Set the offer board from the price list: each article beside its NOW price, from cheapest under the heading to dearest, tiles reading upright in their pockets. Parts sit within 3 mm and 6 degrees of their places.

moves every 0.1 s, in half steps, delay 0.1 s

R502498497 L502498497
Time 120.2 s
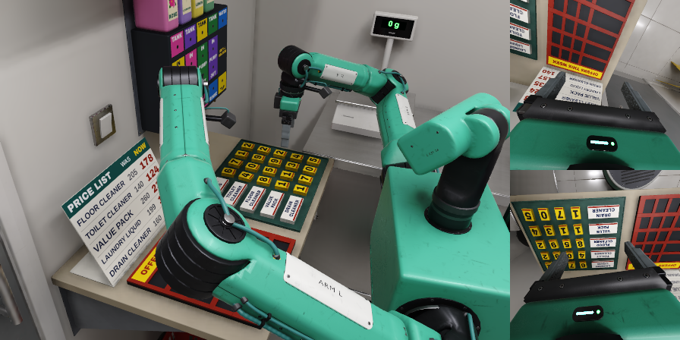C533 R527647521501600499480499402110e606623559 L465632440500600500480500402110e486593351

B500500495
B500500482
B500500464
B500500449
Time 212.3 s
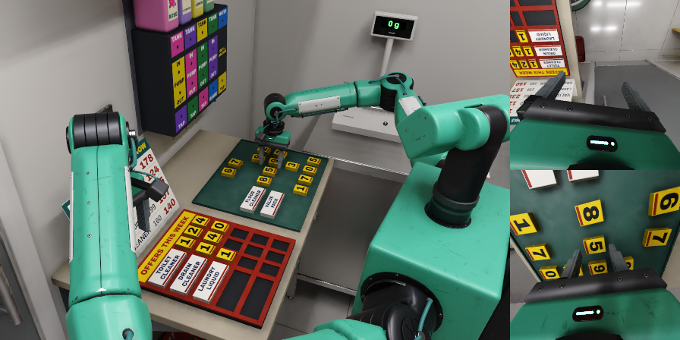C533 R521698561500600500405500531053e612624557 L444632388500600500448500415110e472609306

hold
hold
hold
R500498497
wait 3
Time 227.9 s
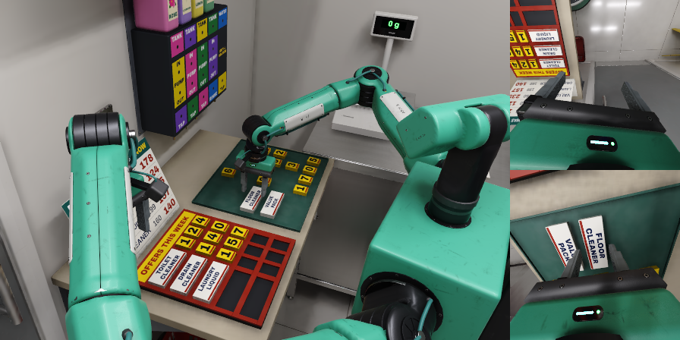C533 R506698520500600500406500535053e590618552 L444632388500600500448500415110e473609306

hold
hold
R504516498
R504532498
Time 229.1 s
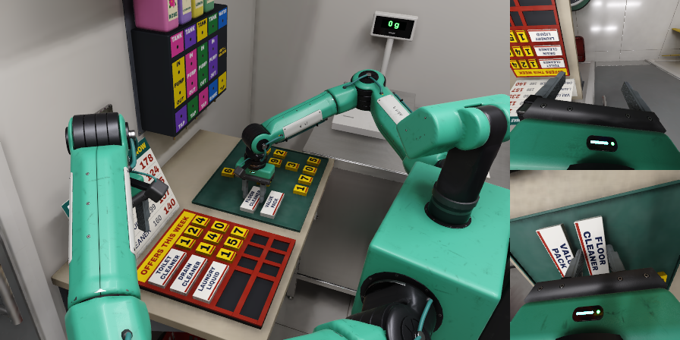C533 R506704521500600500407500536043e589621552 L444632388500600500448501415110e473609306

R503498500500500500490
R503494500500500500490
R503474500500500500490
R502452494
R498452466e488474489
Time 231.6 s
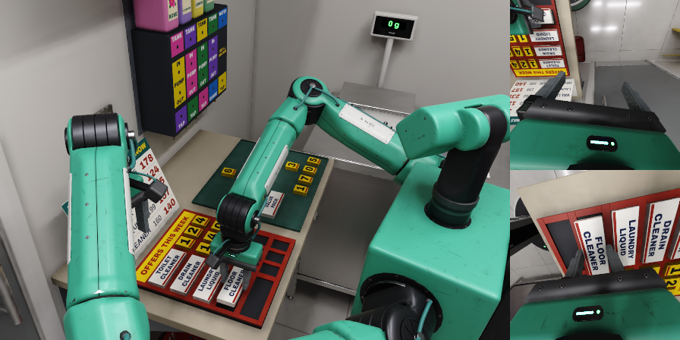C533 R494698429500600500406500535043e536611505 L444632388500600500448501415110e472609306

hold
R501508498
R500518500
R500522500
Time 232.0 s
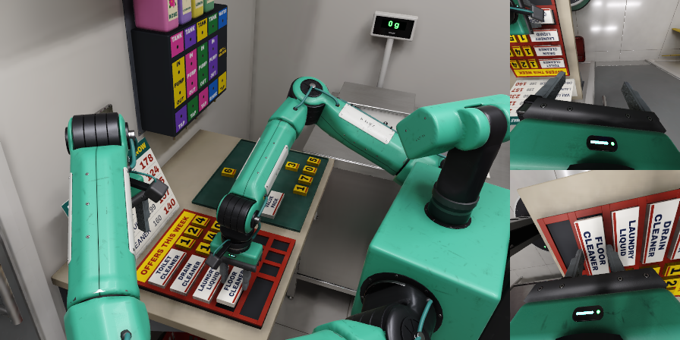C533 R494698429500600500406500535043e536612505 L444632388500600500448501415110e472609306

R502516501
R503510500
hold
hold
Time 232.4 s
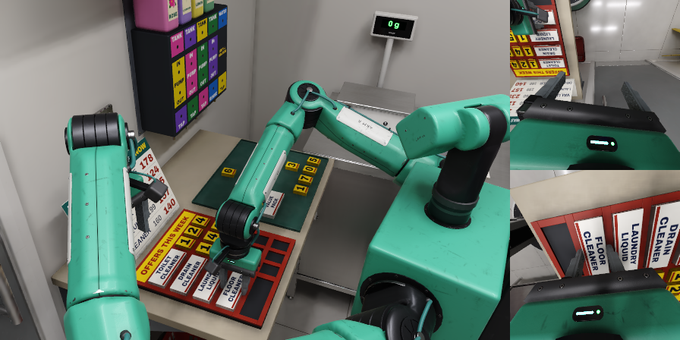C533 R493702429500600500406500535043e535614504 L444632388500600500448501415110e472609306

R503500502
R503500502500500500510
R503500502500500500506
hold
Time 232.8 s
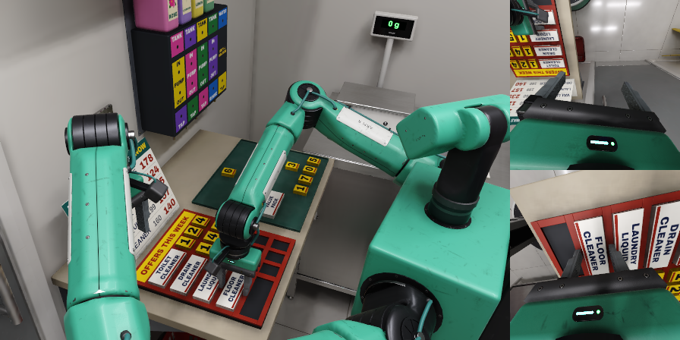C533 R493702429500600500406500535053e535614504 L444632388500600500448501415110e472609306

hold
R503494500
R503476500
R505456506500500500504
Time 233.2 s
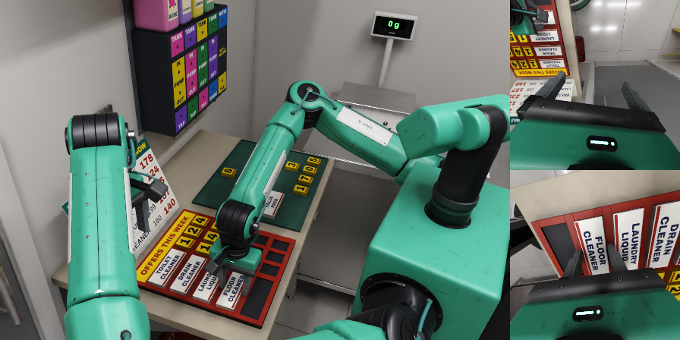C533 R493702429500600500406500535049e535614504 L444632388500600500448501415110e472609306

R518460533
R532474564
R543488590e555486576
R547490600e564488581
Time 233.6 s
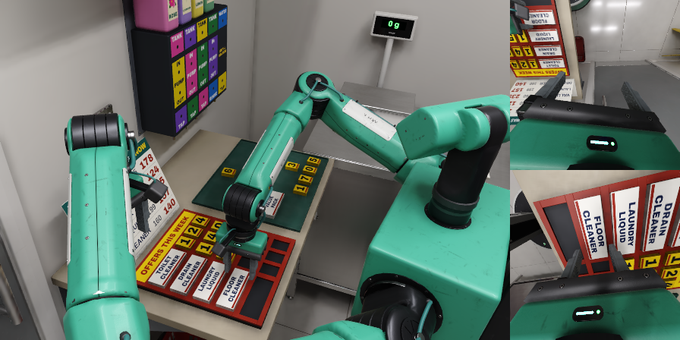C533 R498695437500600500406500535053e540610511 L444632388500600500448501415110e472609306

R550492603500498500500e574492585
R550494603e576500579
R549496602e581500576
R549496602
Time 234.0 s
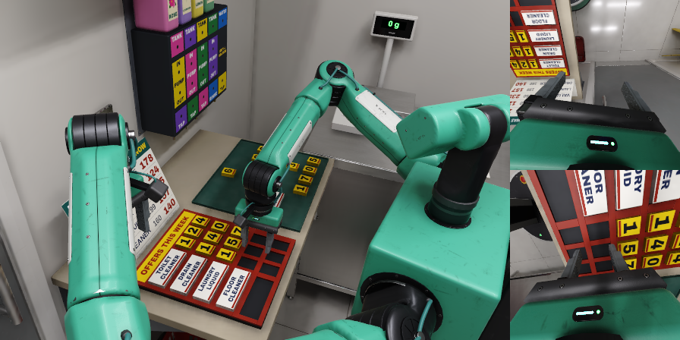C533 R508694459500600500406500534053e556608528 L444632388500600500448501415110e472609306

R550498603
R549500604
R548500603
R549500602e600514550
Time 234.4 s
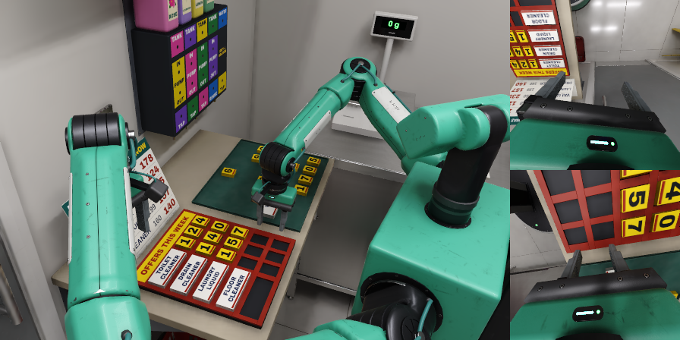C533 R518694480500600500406500534053e576609543 L444632388500600500448501415110e472609306

R550500603e603512542
R549500602
R549502602
R548504603503500500500
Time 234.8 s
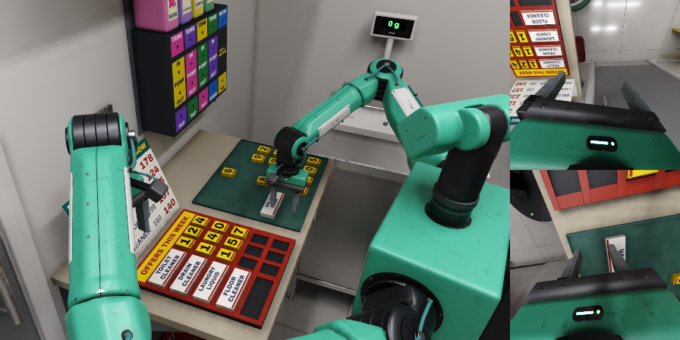C533 R529694501500600499406500534053e598613553 L444632388500600500448501415110e472609306

R548504603e600526520
R547506600e593526512
R546508595e588528509
R541510586
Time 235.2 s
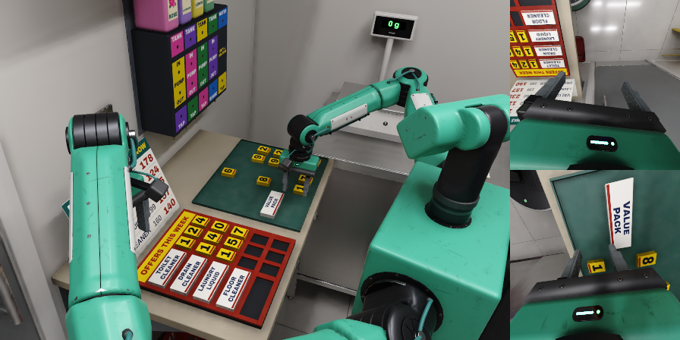C533 R539696522500600500406500534053e620619557 L444632388500600500448501415110e472609306

R531508566
R522508544
R512504521
hold
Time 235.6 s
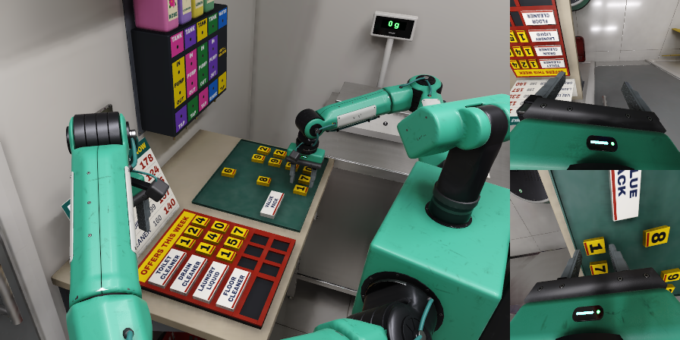C533 R545698535500600500406500534053e633625557 L444632388500600500448500415110e472609306

hold
hold
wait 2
R500498497
hold
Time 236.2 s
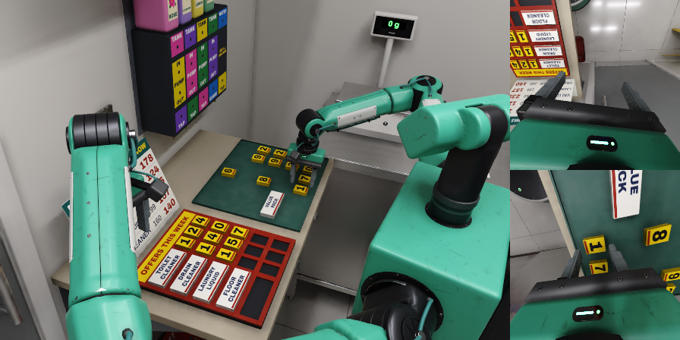C533 R545698535500600500406500534053e633625557 L444632388500600500448500415110e472609306

hold
hold
R504516498
R504532498
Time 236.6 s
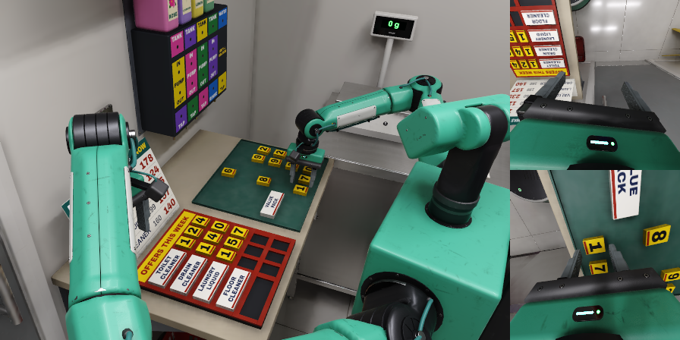C533 R545698535500600500406500534053e633625557 L444632388500600500448500415110e472609306

R502532497
R501520498
R501508498
hold
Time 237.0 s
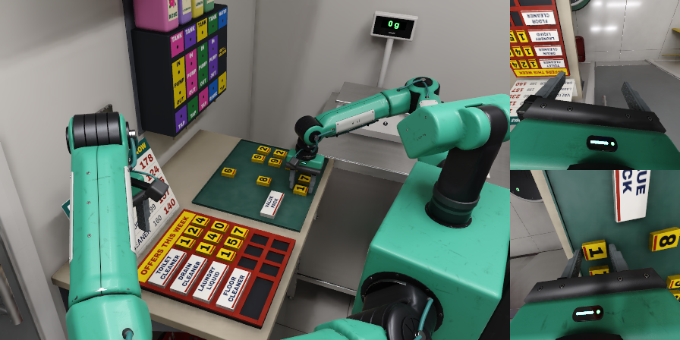C533 R545704534500600500406500534053e632627557 L444632388500600500448500415110e472609306

R501500498
R500500500500500500460
R500498500500500500460
R501498498500500500460
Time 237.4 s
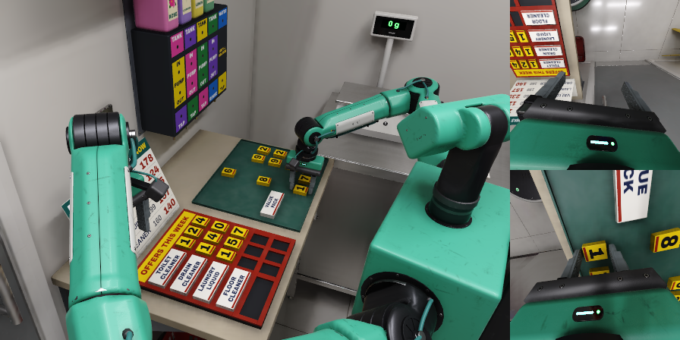C533 R545705534500600500406500534053e632627558 L444632388500600500448500415110e472609306

hold
R503498500
R503498500500500500490
R503484500500500500490
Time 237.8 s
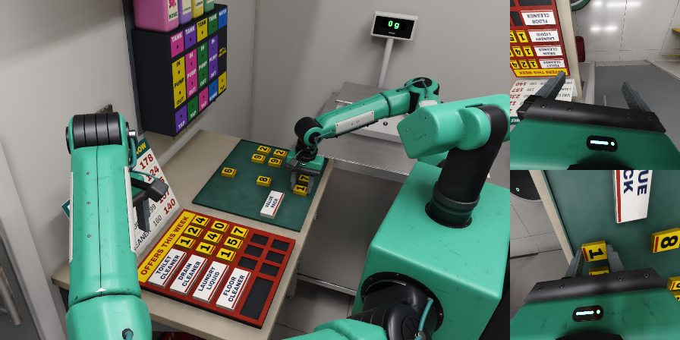C533 R545704534500600500406500534043e632627558 L444632388500600500448500415110e472609306

R501460498500500500490e502482497
R493450482
R477460450
R463474422
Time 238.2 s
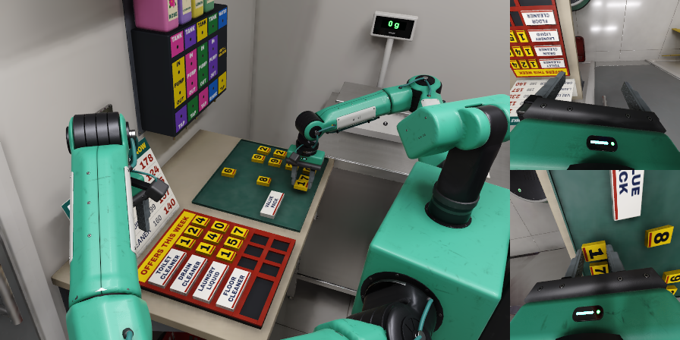C533 R545698533500600500406500534043e632624557 L444632388500600500448500415110e472609306

R455484406e409464494
R453488400e403462490
R452490397e399464484
R452494397e394472478
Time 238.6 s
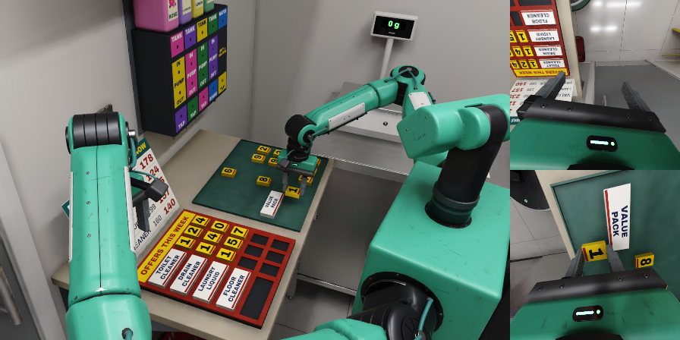C533 R535694516501600501406500534043e615617556 L444632388500600500448500415110e472609306

R452496397499500502500e392474471
R452498397e391480466
R451498398e391482458
R451500398e393486452
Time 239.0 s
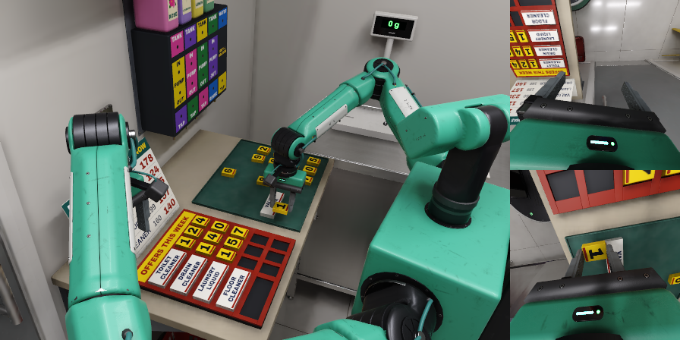C533 R524694495500600501406500534043e593611550 L444632388500600500448500415110e472609306

R451502398e395490446
R453504400e399496442
R453506400e402502437
R456508402e409504434
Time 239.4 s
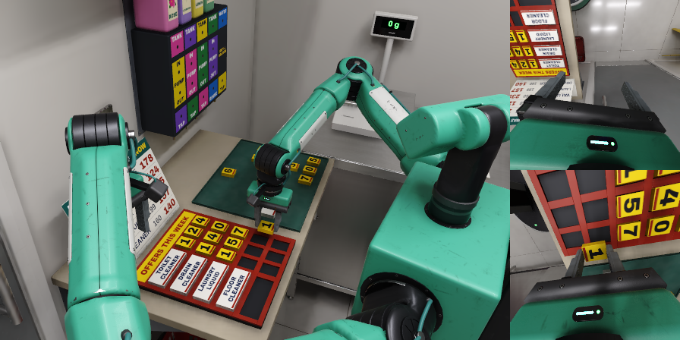C533 R513694474500600501406500534043e570609539 L444632388500600500448500415110e472609306

R458510409e419506434
R465510426e436508442
R475510446e456510459
R487508470e476508479
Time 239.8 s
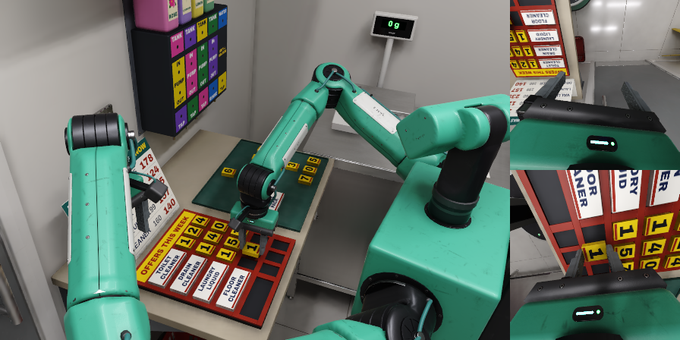C533 R503696455500600501406500534043e553609526 L444632388500600500448501415110e472609306

hold
R501500498
hold
hold
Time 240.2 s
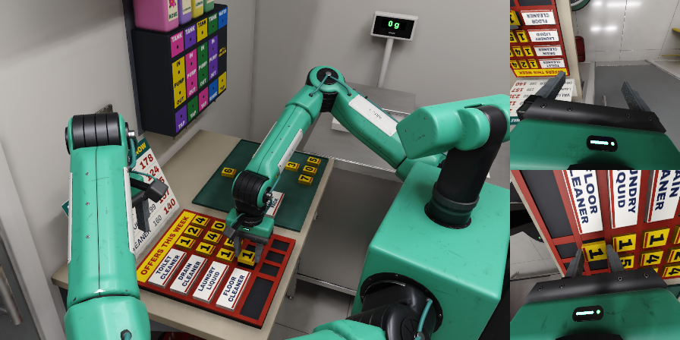C533 R501698451500600501406500534043e549610523 L444632388500600500448500415110e472609306

R504510501
R504520501
R504524501
R503518500
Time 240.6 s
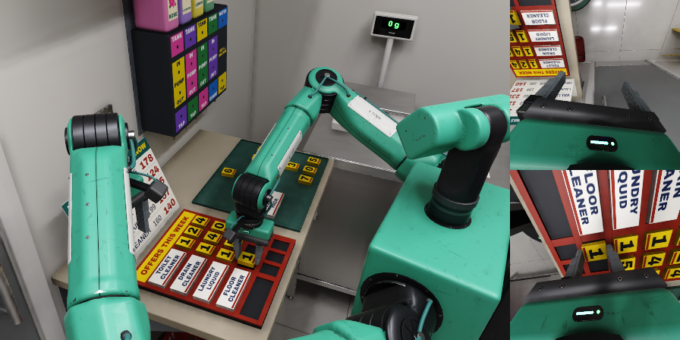C533 R501700451500600501406500534043e549611523 L444632388500600500448501415110e472609306

R503508500500502500500
hold
hold
hold
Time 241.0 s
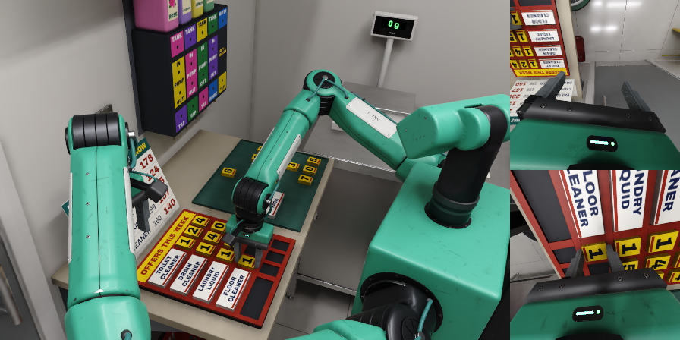C533 R501702451500600501406500535043e548612522 L444632388500600500448501415110e472609306

R502500501500500500510
R502500501500500500506
hold
hold
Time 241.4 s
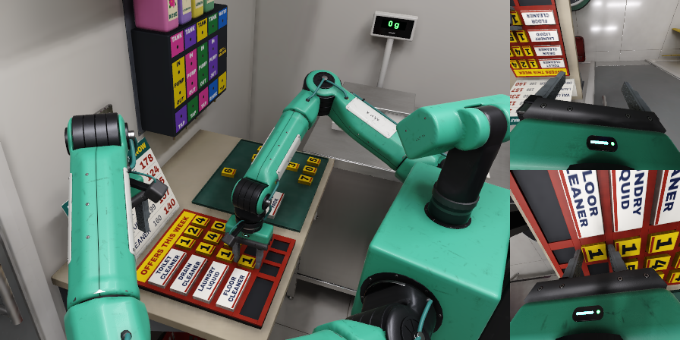C533 R501703451500600501406500535049e548613522 L444632388500600500448501415110e472609306

R504486501
R504464501
R511456518499500502504
R526466552
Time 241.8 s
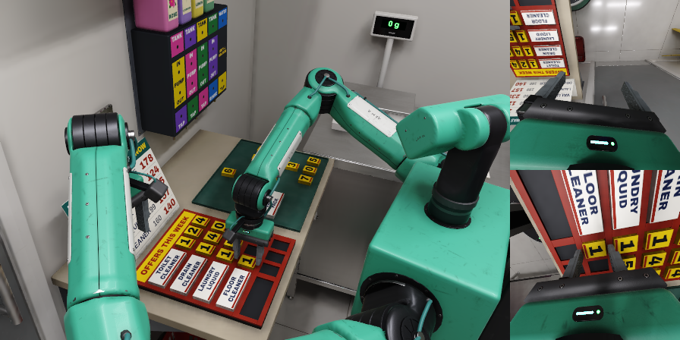C533 R502698451500600501406500535049e549611523 L444632388500600500448501415110e472609306

R540482583e567490560
R548490599e581494568
R552492604e590502570
R552494607e597508568
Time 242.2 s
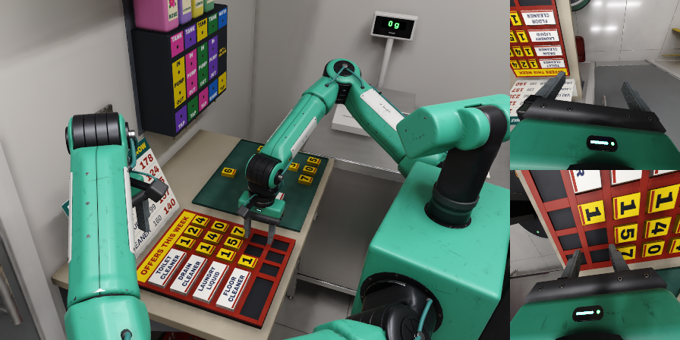C533 R510695468500600500406500535053e562608534 L444632388500600500448501415110e472609306

R552494607
R552496604
R552498607
R551500608e604518541
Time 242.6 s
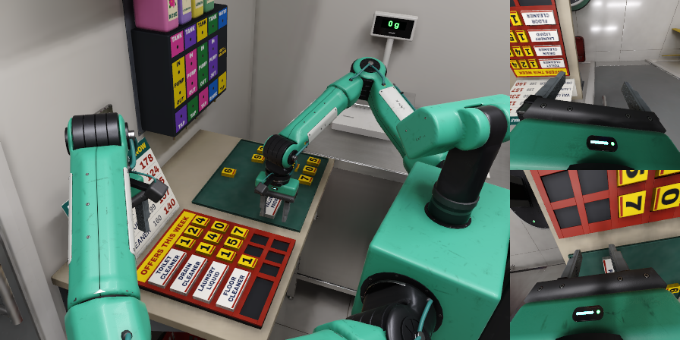C533 R521694490500600500406500534053e584611547 L444632388500600500448501415110e472609306

R552500607501502498500
R552500604
R551502606
R551502606e599528514
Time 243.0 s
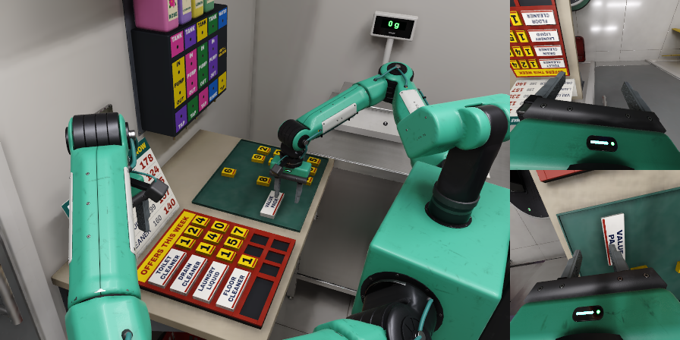C533 R532694512500600499406500535053e608616555 L444632388500600500448501415110e472609306

R551504606e594526508
R551504606e589530504
R549506602e577532500
R546510595e564532498
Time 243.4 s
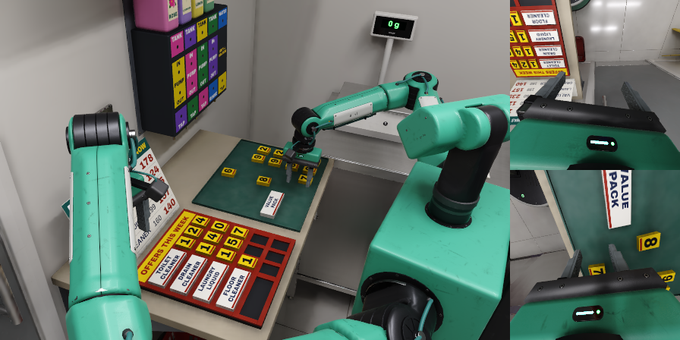C533 R543695534500600499406500535053e629622557 L444632388500600500448501415110e472609306

R540510577503502500500e550528497
R528508556e532516497
R516506532
R506502512
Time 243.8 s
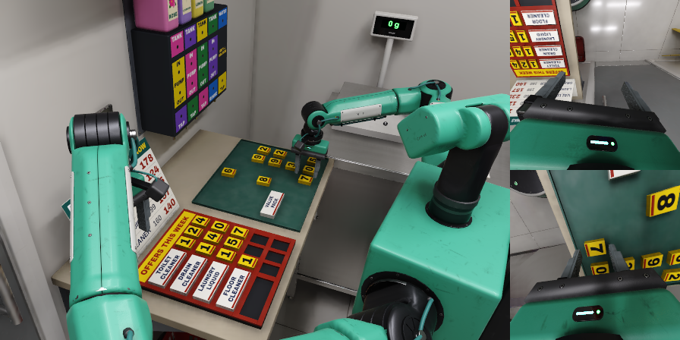C533 R550698549500600500407500536053e641628556 L444632388500600500448500415110e472609306

R502498501
hold
hold
R501516498
R500530497
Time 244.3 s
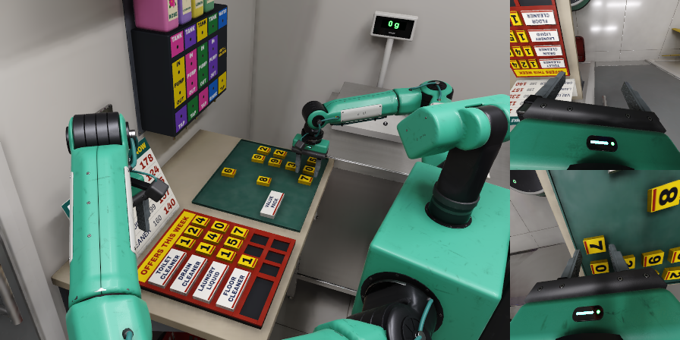C533 R551698549500600500407500536053e642628556 L444632388500600500448500415110e472609306

R501532498500498500500e492518504
R501520498e495518504
R501510498
R501502498
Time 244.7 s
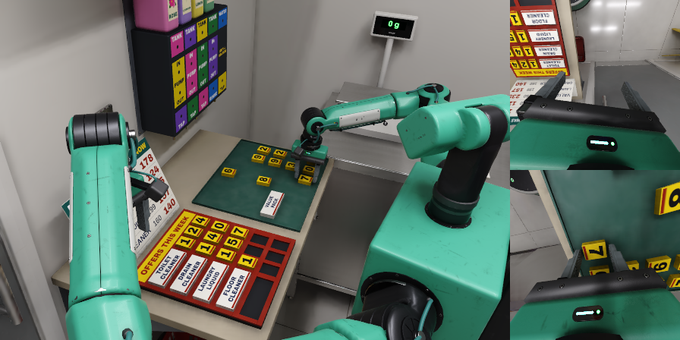C533 R551704549501600500406500535053e641631556 L444632388500600500448500415110e472609306

hold
hold
R501498498500500500460
R501498498500500500460
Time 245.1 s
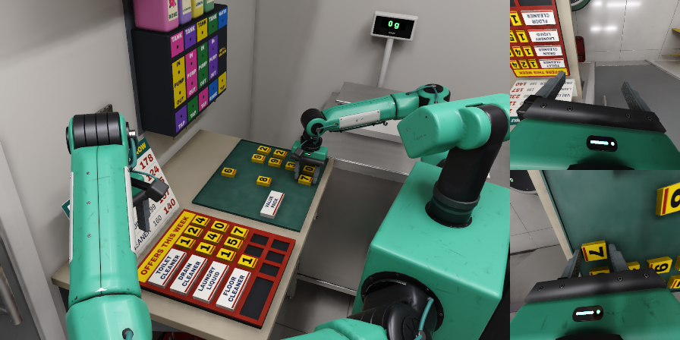C533 R550704549500600500406500535053e641632557 L444632388500600500448500415110e472609306

R501498498500500500460
R501498498500500500490
R501494498500500500490
R503472500500500500490
